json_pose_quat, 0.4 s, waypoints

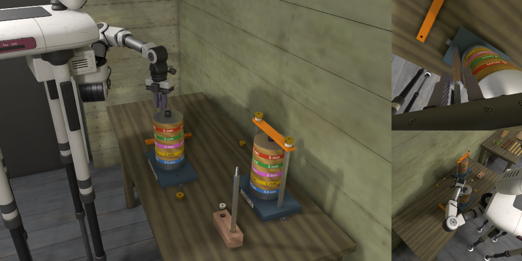R 507 -41 1020, 1 -1 -100, 55 -84 1, 26. Base. Camera -88 -1309 1673, 45 75 -49, 85 -52 0
{"arm": {"position": [0.507, -0.041, 1.020], "rotation": [0.005, 0.959, 0.284, 0.002], "gripper": 0.026}, "base": [0.000, 0.000, 0.000]}

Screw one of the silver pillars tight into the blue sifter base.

{"arm": {"rotation": [0.005, 0.902, 0.433, 0.001]}}
